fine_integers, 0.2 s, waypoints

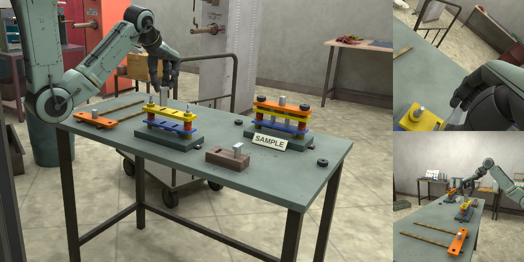R 415 226 194, 4 4 -100, 74 67 6, 32, tips 20 29 148, 31 76 149, 8 83 151, -14 52 67. Base. Camera 219 -998 507, 24 90 -36, 97 -24 4
41466,22555,19429,12544,28526,832,3172,1956,2855,14838,3069,7589,14908,772,8286,15074,-1425,5212,6710,0,0,0

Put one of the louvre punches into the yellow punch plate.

41519,22570,19332,12312,28676,998,1780,1812,4355,14463,2950,7424,14898,761,7008,14636,-1428,5220,6712,6,0,-1
